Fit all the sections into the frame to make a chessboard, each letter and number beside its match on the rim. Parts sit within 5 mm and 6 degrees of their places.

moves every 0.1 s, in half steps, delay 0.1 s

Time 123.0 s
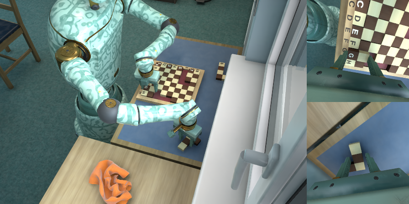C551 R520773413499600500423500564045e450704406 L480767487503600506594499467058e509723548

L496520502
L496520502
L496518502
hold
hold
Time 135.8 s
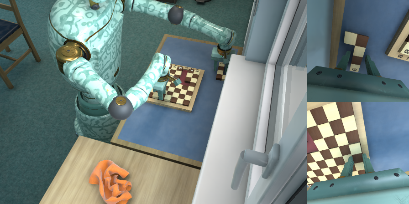C551 R496768475499600500468500405028e458709413 L573773519500600500404500528045e518716566

hold
hold
hold
R500500500500500500510 L498498500498500500460
R500500500500500500508 L498498500498500500460
L500498500500500500460
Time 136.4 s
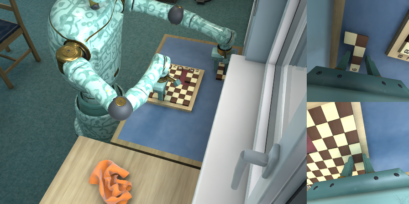C551 R496769474500600500467500405038e458710413 L573773519500600499404500528044e518716567

L500498500500500500490
R497490492 L498492500500500500490
R495476476 L498478500500500500490
R494464450 L492462499
R491458423 L479454496500500498500
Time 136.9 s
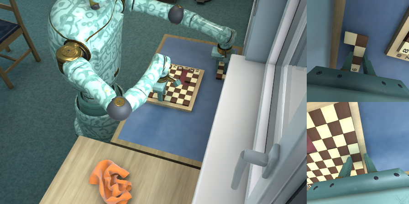C551 R495767472500600500467500405036e456708412 L573771519500600499404500528028e518716567

R489452405500500500540 L461456493
R488446397500500500540 L440460489500502498500
R489452411498498500540 L416470486500502496500
R493468438498498502538 L395482482497504494500
R496484466 L383496480497504494500
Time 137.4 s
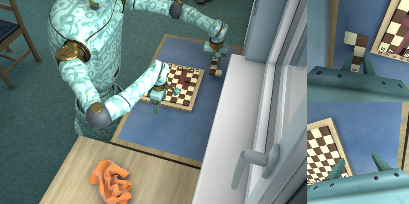C551 R493754448500600500468500405081e440701399 L560760517504600499404504529028e519715577

L379508478498504496500
L385516479498502496500
R500500500 L399520482500502496500
L422518485500502498500
L448512490
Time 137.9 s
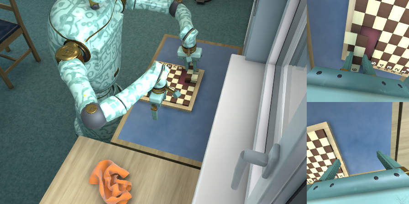C551 R493752444499600500468499405110e438700398 L531762511510599496406511532028e519718584

L471506495498502500500
L488502497
L498500498500500500500
L500498500
hold
